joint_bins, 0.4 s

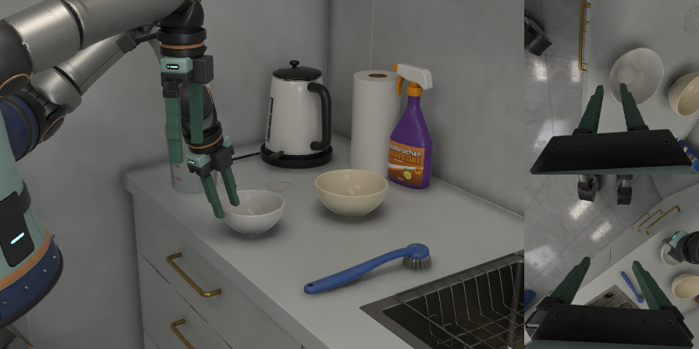R joints 133 -8 -104 57 -44 98 -117, 405 71 1072, 0 0 -100, 0 100 0, 80. L joints -38 133 36 124 96 -73 32, 393 296 875, 16 27 -95, 48 82 31, 30. Torso joints 227. Camera 769 -901 1425, -23 90 -36, 97 24 -1

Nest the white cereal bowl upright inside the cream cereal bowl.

128 128 128 128 128 128 128 255 124 127 124 129 120 134 131 97 128
